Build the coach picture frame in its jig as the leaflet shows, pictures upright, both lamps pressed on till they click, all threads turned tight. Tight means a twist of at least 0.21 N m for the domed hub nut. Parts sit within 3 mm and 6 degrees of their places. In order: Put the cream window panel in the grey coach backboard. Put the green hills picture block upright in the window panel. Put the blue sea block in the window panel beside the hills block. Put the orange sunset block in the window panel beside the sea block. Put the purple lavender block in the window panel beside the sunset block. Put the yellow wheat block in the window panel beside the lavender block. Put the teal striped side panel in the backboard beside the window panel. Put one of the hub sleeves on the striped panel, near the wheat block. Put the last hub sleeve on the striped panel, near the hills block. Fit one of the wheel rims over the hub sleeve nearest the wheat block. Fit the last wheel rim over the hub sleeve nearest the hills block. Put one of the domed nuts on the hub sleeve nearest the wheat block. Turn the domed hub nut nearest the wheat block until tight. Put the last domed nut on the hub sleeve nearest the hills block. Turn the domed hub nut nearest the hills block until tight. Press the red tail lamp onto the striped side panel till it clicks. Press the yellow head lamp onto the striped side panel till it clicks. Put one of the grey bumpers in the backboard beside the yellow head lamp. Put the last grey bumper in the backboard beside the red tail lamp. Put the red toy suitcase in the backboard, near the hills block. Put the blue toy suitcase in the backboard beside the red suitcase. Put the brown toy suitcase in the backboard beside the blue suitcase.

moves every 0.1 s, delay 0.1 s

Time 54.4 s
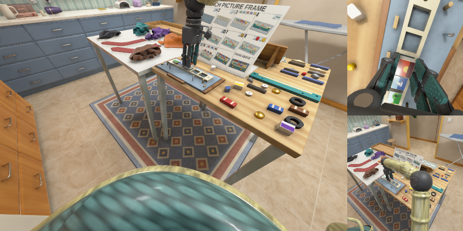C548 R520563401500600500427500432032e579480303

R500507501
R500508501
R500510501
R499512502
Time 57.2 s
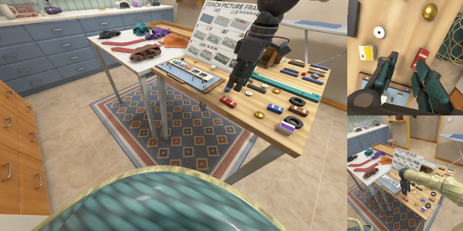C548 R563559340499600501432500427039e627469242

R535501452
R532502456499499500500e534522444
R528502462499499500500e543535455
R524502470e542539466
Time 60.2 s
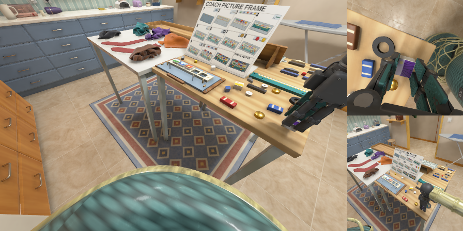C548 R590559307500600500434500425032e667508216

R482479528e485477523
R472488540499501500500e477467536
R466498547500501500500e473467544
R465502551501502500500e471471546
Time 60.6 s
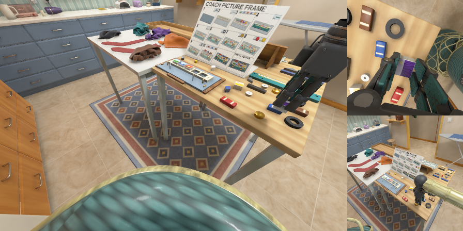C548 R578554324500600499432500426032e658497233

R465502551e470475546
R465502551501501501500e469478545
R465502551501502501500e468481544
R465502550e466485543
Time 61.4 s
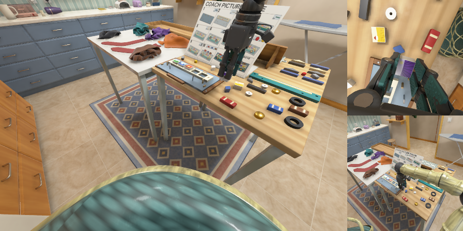C548 R549554363500600499429500429032e626483276

R466502551501501501500
R467503550501502500500e462499536
R468503547e464502533
R473507540501501500500e469503527
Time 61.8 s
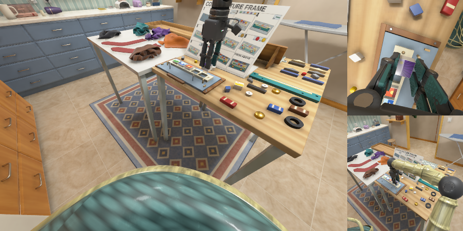C548 R534554384500600499428500431032e609485294

R479512531e476504520
R489517518
R497521507
R501516502
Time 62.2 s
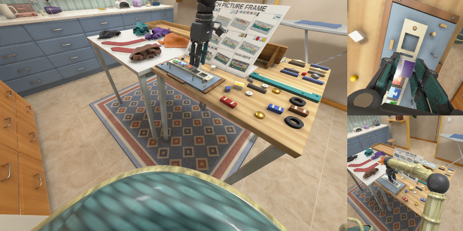C548 R528561392500600500427500431032e603488302

R501509501
hold
hold
hold
hold
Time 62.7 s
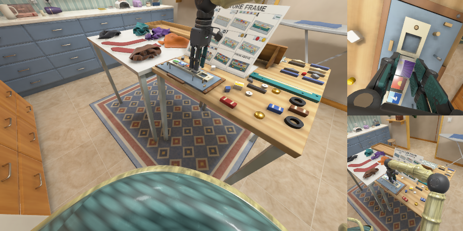C548 R528562392500600500427500431032e603489302

R500503502
R499504502
R499505502
R500506502
R500507501
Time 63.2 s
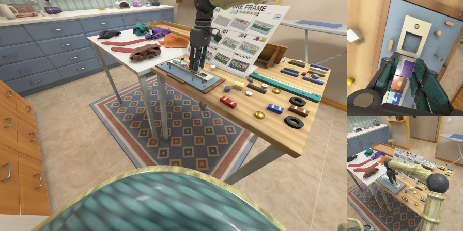C548 R528563393500600500427500431032e603489303

R500507501
R500508501
R500508502
R500507501
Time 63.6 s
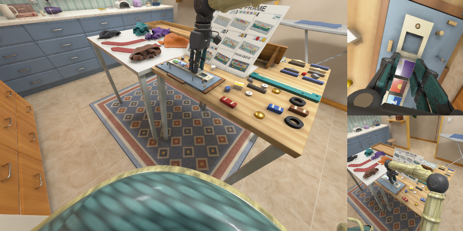C548 R528566393500600500427500431032e603489303

R500506501
R500504501
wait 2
R500504501500500500510
R500504501500500500507
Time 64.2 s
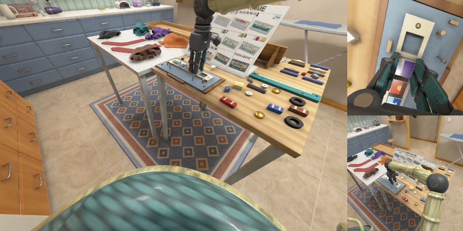C548 R528567392500600500427500431037e603490303

hold
hold
R500498501
R500492502e502494493
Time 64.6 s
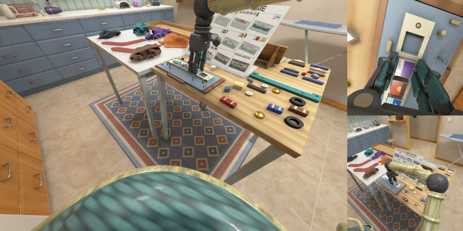C548 R528567392500600500427500431039e603489303

R503485500
R507482498500499500500
R515484491500497500504
R528491484499494500500
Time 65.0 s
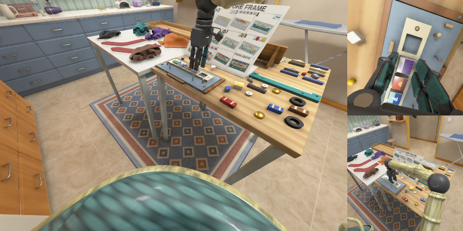C548 R531559391500600500429500430039e606488300

R539497478499492500500e537496469
R545501475500491501500e543500465
R546502474500490500500e543501462
R545502474499490500500e539501463
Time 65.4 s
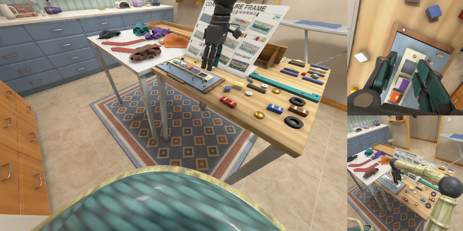C548 R547558381500600501437500422043e623489288

R540502477499492500500e534502465
R534502480499493500500e528502469
R527501484499494499500e522502474
R521501489499496499500e516500478
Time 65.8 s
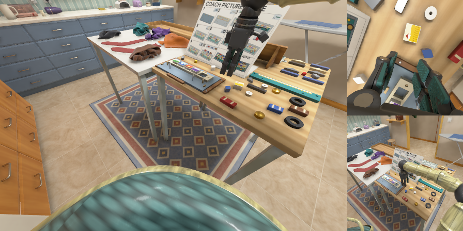C548 R563559372499600500447500415043e636492277

R513503494499497500500
R506504498500499500500
R501505501
hold
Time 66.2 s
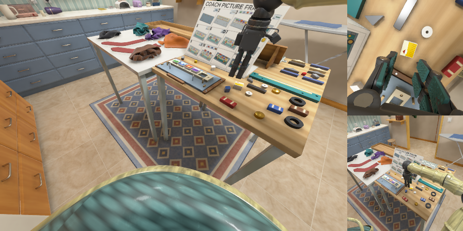C548 R568559369500600500450500414043e639493275

hold
hold
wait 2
R507506497500500500495
R513511493
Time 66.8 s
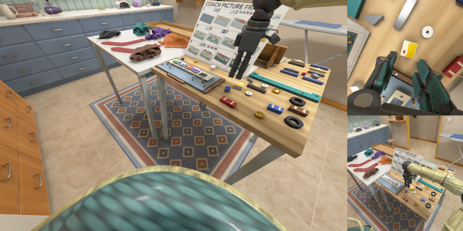C548 R569560368500600500450500414043e639493274

R516518491
R514522493
R508521496e509505492
R503516499499500500460
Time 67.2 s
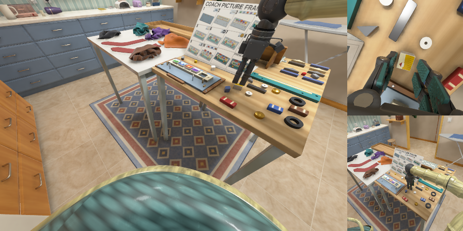C548 R574567365500600500450500414038e644497271

R500510501
hold
hold
hold
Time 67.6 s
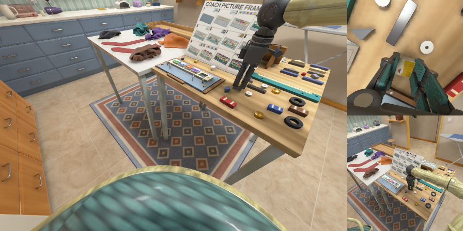C548 R575569365500600500450500414032e645497271

hold
R500506501500500500510
R500506501500500500507
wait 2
R499497501
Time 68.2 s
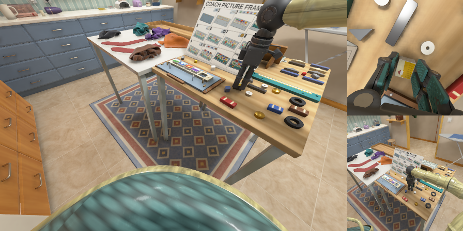C548 R575570365500600500450500414039e645497271

R500492502
R500486501
R500482501
R497481503500500500507
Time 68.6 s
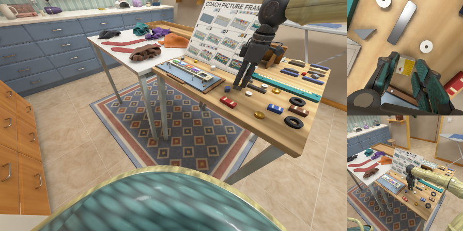C548 R574564365500600500450500414039e644495270

R491483507e492490499
R486489510e490492504
R485497510e489493506
R488503508
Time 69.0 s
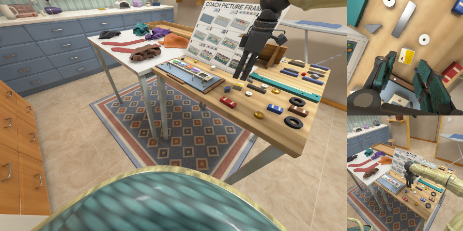C548 R569558368500600500450500414046e640493273

R494505504
R499505502
hold
hold
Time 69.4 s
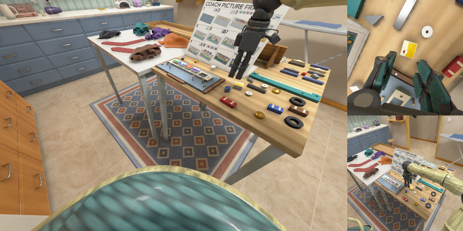C548 R568560369500600500450500414046e639493275

hold
R507505496
R514509492
R519515490
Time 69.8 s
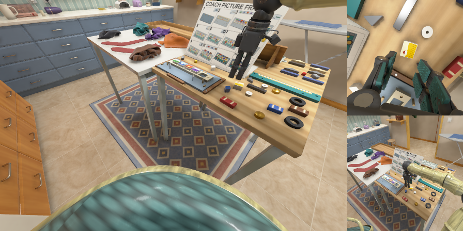C548 R570561368500600500450500414046e641494272

R517519492
R510519495499500499500e510505490
R504516498499500499460
R500510501500500500460
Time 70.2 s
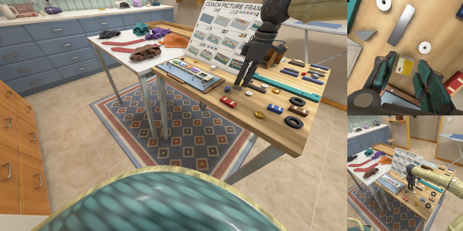C548 R575568364500600500450500414046e645497270

R500504501500500500460
R500501501500500500468
hold
hold
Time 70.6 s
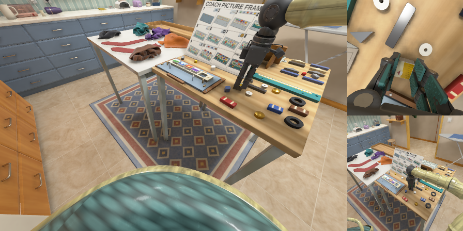C548 R575569364500600500450500414032e645497270

hold
R500494501
R500485501
R500476501500502500500
R498473503500503500500
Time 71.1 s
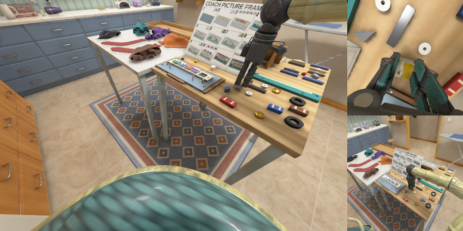C548 R575562364500600500449500414032e644495269

R484475509499506500500e485484501
R469480516499508500500e474481512
R455489524500510500500e465480521
R448497526500510500500e460481526
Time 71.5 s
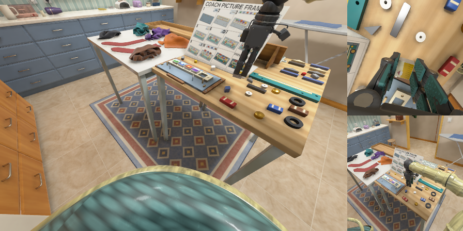C548 R567554369500600499441499419032e633489275

R447502527500510500500e458483528
R449504526500510500500e459486525
R456507523501508500500e465490520
R466512518501505500500e474494515
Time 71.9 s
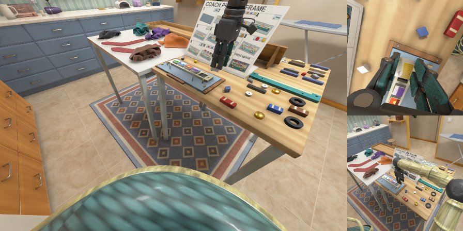C548 R542554380501600499429500430032e616485289

R482518511501503501500
R494521504
R501516501
R501509500
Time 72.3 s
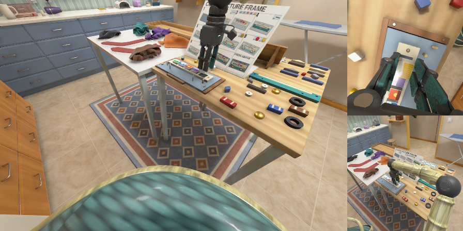C548 R537561383500600500427500431032e612486293

R500504501
hold
hold
hold
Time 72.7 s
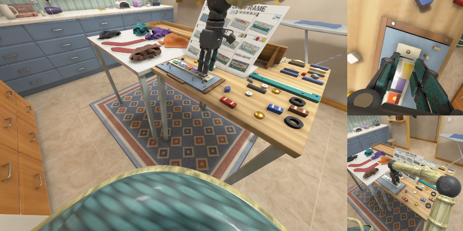C548 R537562383500600500427500431032e612486294

R500503501
R500504502500499500500
R501504502
R501505501
R500506501
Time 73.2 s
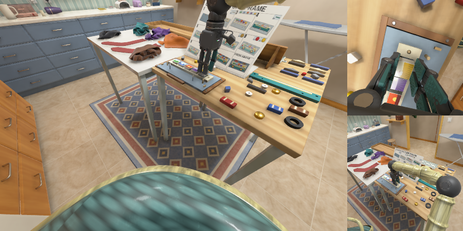C548 R537563383500600500428500431032e613487294

R500506501
R500507501
R500507501
R500507501
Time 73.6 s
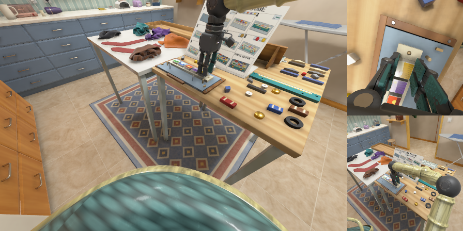C548 R537565383500600500428500431032e613487294

R500506501
R500505501
hold
hold
R500503501499500500510
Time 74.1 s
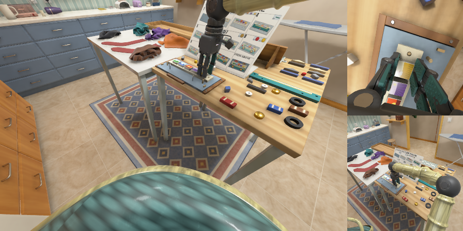C548 R537566383500600500428500431032e613487295

R500503501500500500507
R500502501500500500500
hold
R500497502e502496494
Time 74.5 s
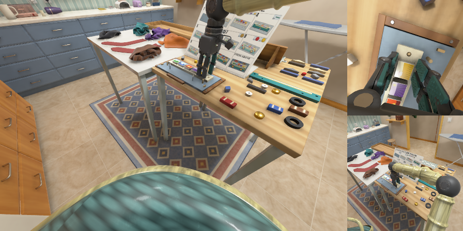C548 R537566383500600500428500431039e613487295

R500490502
R506485499
R516484495
R530488491500500500524
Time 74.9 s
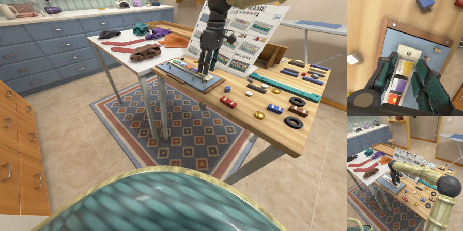C548 R542560381500600500428500431039e615486292

R544495486e531498467
R553500482e539502463
R558503482e540504460
R559503481e538504459
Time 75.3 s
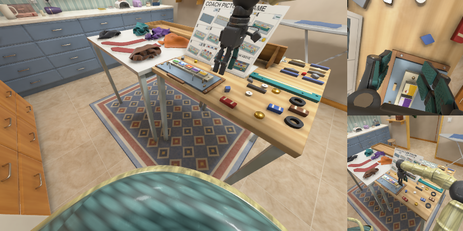C548 R561559375500600500428500431063e630488279

R559502481e536506458
R560501482e534508458
R560502482e532510458
R560502483e530511458
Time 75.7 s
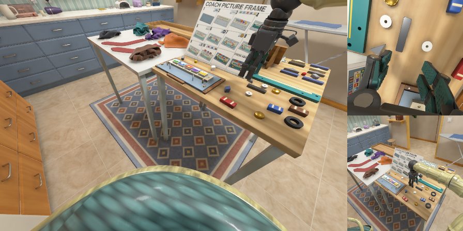C548 R590559366500600500428500431063e645494264

R560502483e528512459
R560502484e526513460
R560501484e524514460
R559501484e521514461
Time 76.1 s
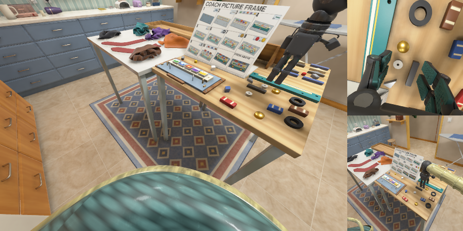C548 R616559358499600500428500431063e657501250

R559501484e519514463
R554501485e517514467
R546501487e513512471
R537501491e509509476
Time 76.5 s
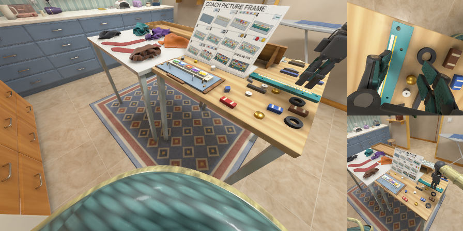C548 R638559352499600500428500431063e665508238

R528501494e507506481
R518502496
R508504499
R501504501
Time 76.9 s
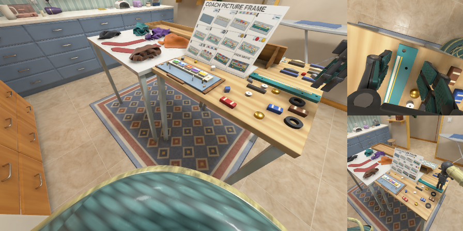C548 R645560350500600500428500431063e667511235

hold
R500502501
hold
hold
R504504497
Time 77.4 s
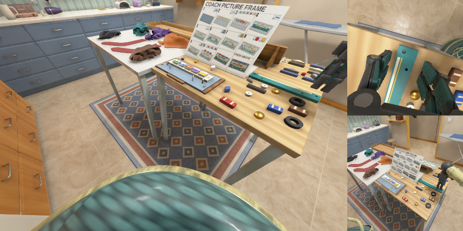C548 R645561350500600500428500431063e667511235

R509507492
R513512487500501500500
R513517487
R509521491
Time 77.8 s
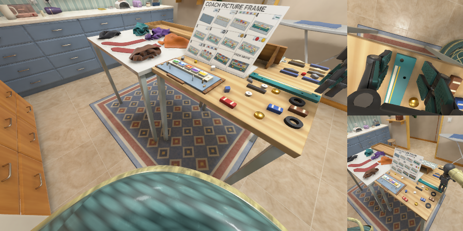C548 R649565345500600500427500431063e670514229

R504522496e507512487
R501519500
R500514501500500500460
R500507501500500500460
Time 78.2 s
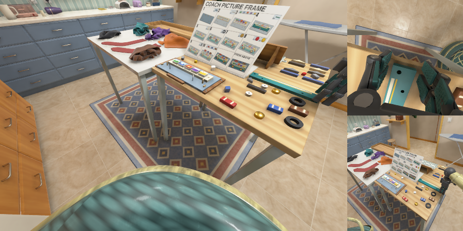C548 R650572344500600500427500431057e671518228

R500502501500500500460
R500501502500500500490
R500501502500500500490
R500501501500500500490
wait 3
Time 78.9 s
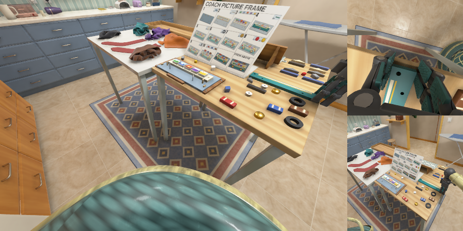C548 R650573344500600500427500431049e672518228

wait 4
R499501502
hold
hold
hold
R500494501
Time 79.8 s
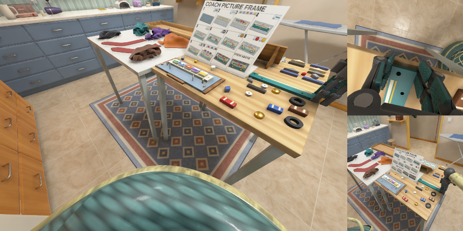C548 R650572344500600500427500431049e671518228

R500486501
R499479501
R499476501
R498472498e496492490
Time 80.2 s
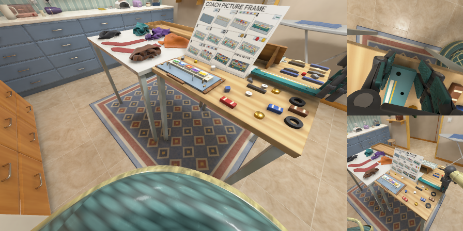C548 R650563344500600500427500431049e670514228

R495469492e497494485
R485474477e500497473
R473480466e501499465
R458487475e497494477
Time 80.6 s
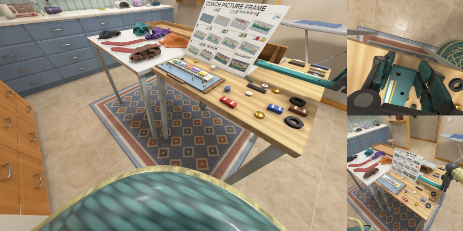C548 R644553335501600500427501431049e669512221

R446493494e491485496
R441497510e486478512
R441497517e483475521
R442499522e481474525
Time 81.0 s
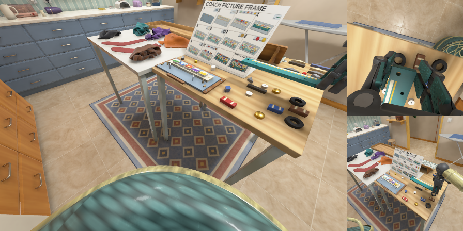C548 R620549335501600500427501431049e664503227

R443500525e479474528
R443501525e477475529
R443502525e475476529
R442503524e473477530
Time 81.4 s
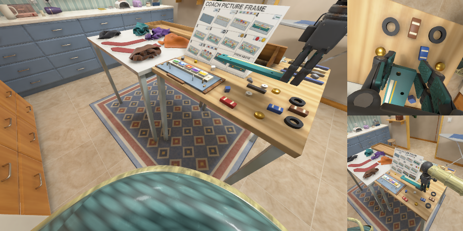C548 R593549346501600500427500431049e653493242

R442504524e472478531
R443505524e471480531
R443507524e469482531
R442508523e467483530
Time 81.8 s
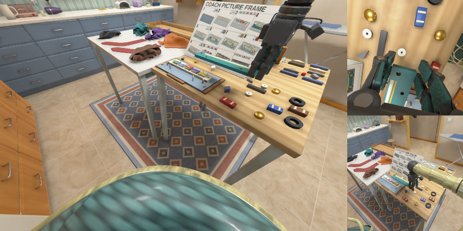C548 R568550355501600499427500431049e640485258

R442509522e465484530
R444510521e465486529
R447511520e466489527
R453510518e469491523
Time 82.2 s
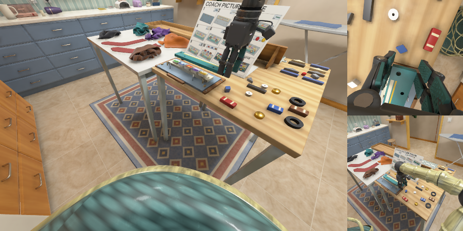C548 R545554363501600499427500431049e624480274

R461510516e474493518
R473513511
R483514507
R492512504
